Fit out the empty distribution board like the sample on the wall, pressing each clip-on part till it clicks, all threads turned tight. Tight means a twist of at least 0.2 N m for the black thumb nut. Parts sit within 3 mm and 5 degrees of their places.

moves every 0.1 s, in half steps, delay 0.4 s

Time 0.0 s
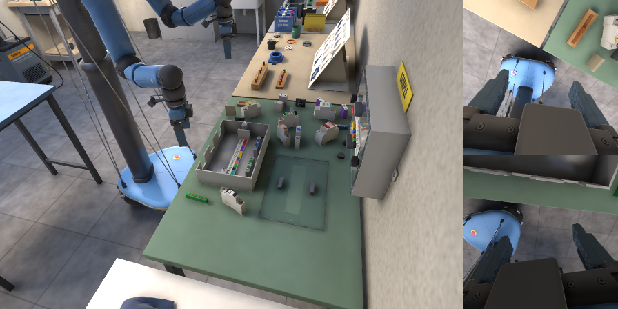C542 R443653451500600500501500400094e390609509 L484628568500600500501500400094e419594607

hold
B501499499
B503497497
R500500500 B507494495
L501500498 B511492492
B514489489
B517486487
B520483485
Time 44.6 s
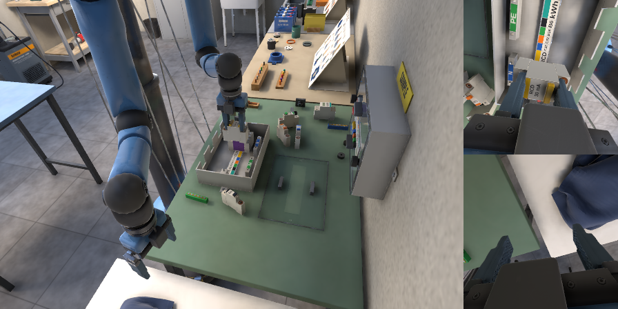C542 R441653336500600500455500411094e421609411 L489648451501600500404501529044e465613524

L501550502
L501562502
L501562502
L501552504
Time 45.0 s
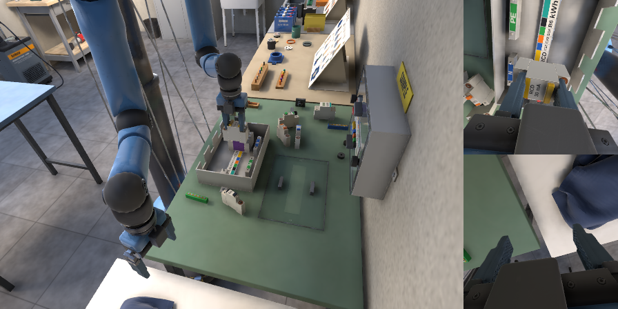C542 R441653336500600500455500411094e421609411 L489651452500600500404500529044e465613525

L499538504
L499526502
L501520502
L501518502
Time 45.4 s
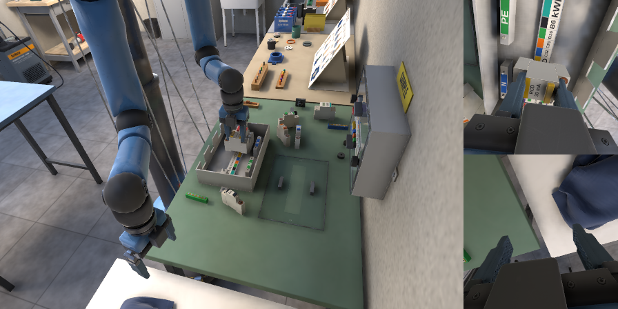C542 R441653336500600500455500411094e421609411 L489664452500600500404500529044e464613527

L501518502
L501526502
L501532502
L501534502
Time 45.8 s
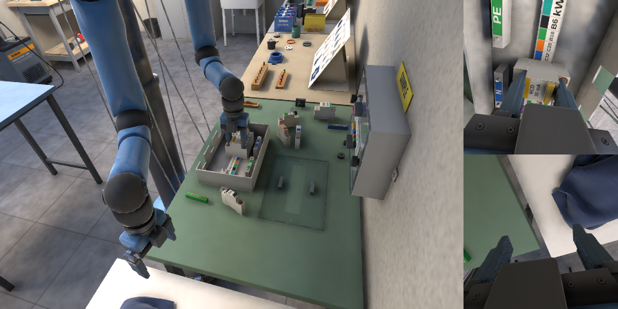C542 R441653336500600500455500411094e421609411 L489669452500600500404500529044e464613528

L501532502502500501512
L501516502
L501502502
L501500502
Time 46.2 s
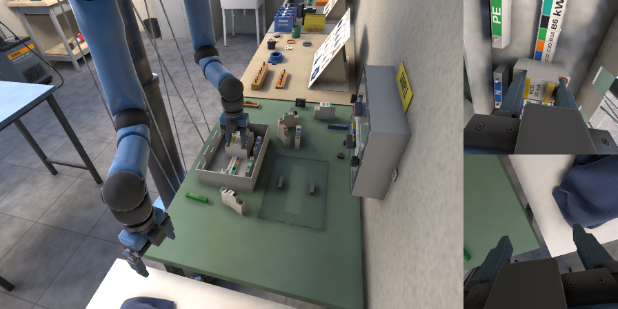C542 R441653336500600500455500411094e420609412 L489669452500600500404500529044e464613528

L501498502
hold
hold
hold
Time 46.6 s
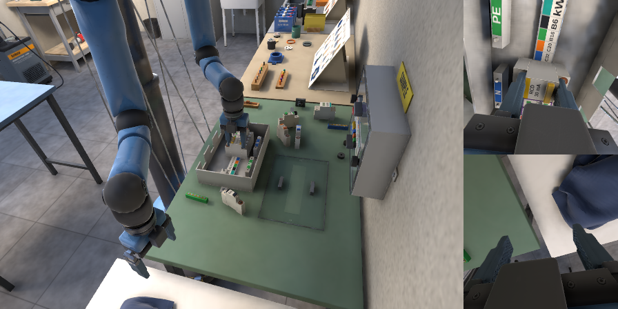C542 R441654335500600500455500411094e420609411 L489669452500600500404500529056e464613528

hold
hold
L501470498
L502440499500498500504
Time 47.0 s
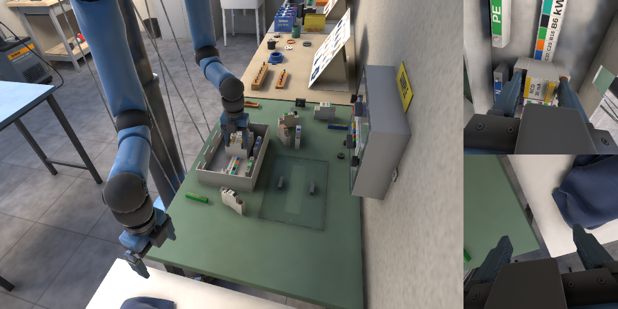C542 R441653336500600500455500411094e421609411 L489669453500600501404500529056e464613528

L516422504500488500500
L534424510500474500500
L564454516500450500500
L593490523500428500500
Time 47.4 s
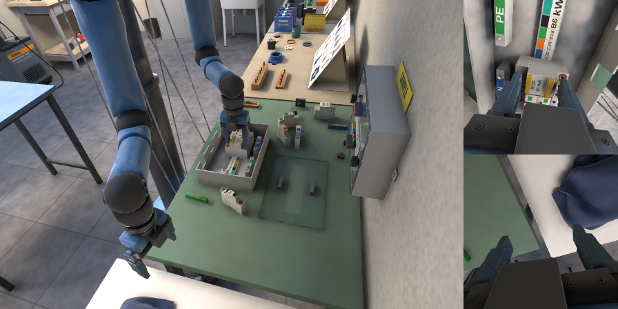C542 R441653336500600500455500411094e421609411 L490662452500600500404500528056e464613527

L613512528502414499500
L622520530502408499500
L626522531500404500500
L624520531501404498500
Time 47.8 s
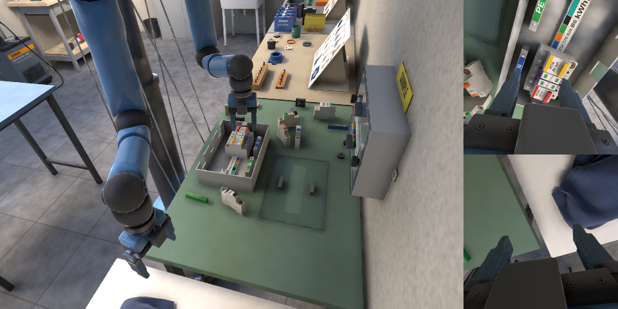C542 R441653336500600500455500411094e420609411 L503652456500600500400499493060e467612524

L622520532501404498500
L615520529501410498500
L593516523501428498500
L564510514499450498500
